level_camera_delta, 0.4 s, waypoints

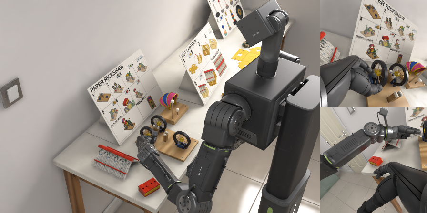R 152 1131 1040, -23 43 -87, -94 15 32, 81, tips 13 -9 104, 18 88 105, 4 82 106, -8 34 55, -18 33 50. L -41 1130 1264, 51 42 75, 86 -14 -50, 10, tips 13 -24 105, 13 -55 106, 5 -36 62, -8 -34 55, -18 -33 50. Base. Camera 1984, 0 60 80, 100 0 0

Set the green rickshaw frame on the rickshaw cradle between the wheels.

R496494510504497501500t500499500i502501500m501508499r500500500l500500499 L494487495497502504501t500500500i500500500m500500500r500500500l500500500 B500500500
